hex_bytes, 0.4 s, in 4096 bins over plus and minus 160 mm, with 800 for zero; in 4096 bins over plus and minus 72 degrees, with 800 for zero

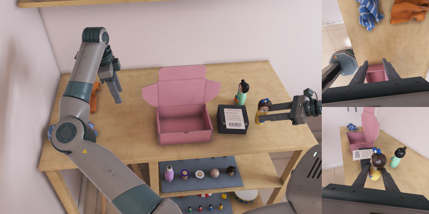R 422 877 829, -77 53 36, 43 2 90, 48. L -176 751 820, 17 99 2, -9 0 100, 55. Base. Camera 1768, -1 71 71, 100 1 0

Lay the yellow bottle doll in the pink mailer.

C456AC8037E779DA57B2C80080080080080080091F800800800
